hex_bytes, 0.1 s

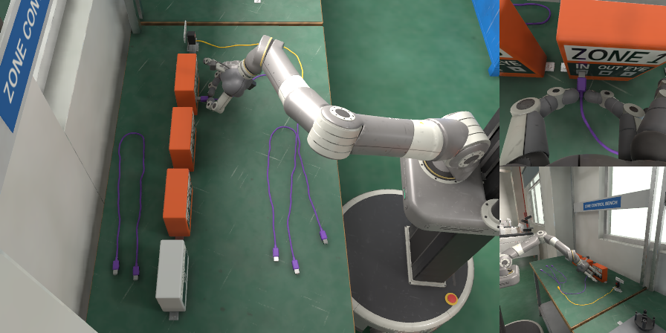R -121 1290 999, -65 76 2, 1 -2 100, 8, tips 0 -18 159, 30 126 155, 0 13 160, -30 124 157. Camera 2192, 0 87 50, 100 -1 0

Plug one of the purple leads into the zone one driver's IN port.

80A80280B800800800FFF800800800800800800800800800800800800
